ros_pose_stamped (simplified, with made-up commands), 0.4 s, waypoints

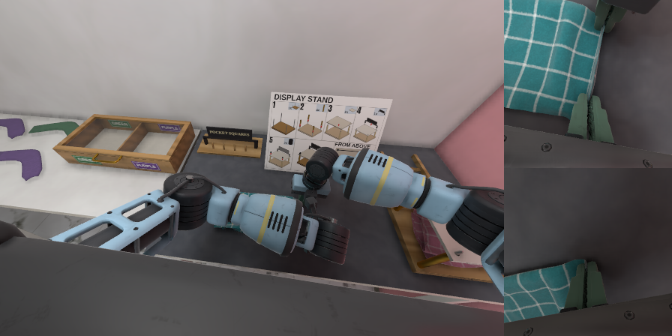R 493 -122 813, 0 6 -100, -1 -100 -6, 2. L 377 -122 817, 42 4 -91, 0 -100 -4, 5. Base. Head 8 50. Camera 144 10 1389, 64 9 -76, 14 -99 0
right_pose: {position: {x: 0.4928, y: -0.1218, z: 0.8132}, orientation: {x: -1.000, y: 0.003, z: 0.001, w: 0.031}}
right_gripper: {position: 0.0021}
left_pose: {position: {x: 0.3768, y: -0.1224, z: 0.8166}, orientation: {x: -0.977, y: 0.005, z: -0.213, w: 0.020}}
left_gripper: {position: 0.0048}
base: {forward: 0.0000, left: 0.0000, turn_left: 0.000}
head: {pan: 0.139, tilt: 0.872}

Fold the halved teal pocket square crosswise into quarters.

right_pose: {position: {x: 0.4927, y: -0.0987, z: 0.8402}, orientation: {x: -0.999, y: 0.004, z: 0.005, w: 0.031}}
right_gripper: {position: 0.0000}
left_pose: {position: {x: 0.3772, y: -0.0970, z: 0.8421}, orientation: {x: -0.978, y: 0.004, z: -0.209, w: 0.023}}
left_gripper: {position: 0.0000}
base: {forward: 0.0000, left: -0.0001, turn_left: 0.000}
head: {pan: 0.131, tilt: 0.854}
